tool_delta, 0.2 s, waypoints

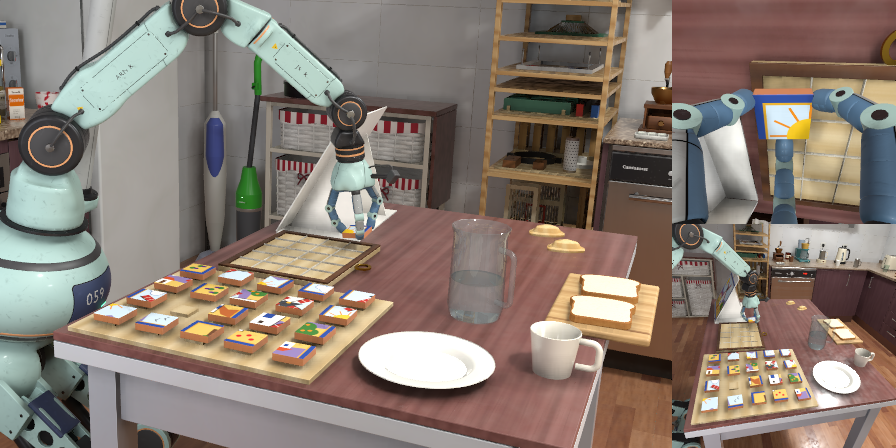R 61 469 1720, 13 99 8, -79 15 -59, 51, tips 0 -36 146, 30 17 146, -26 16 146. Base. Camera 527, 1 26 97, 100 -4 0

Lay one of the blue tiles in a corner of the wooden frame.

R500500500501500500485t500507498i493493498m505497499 B500500500
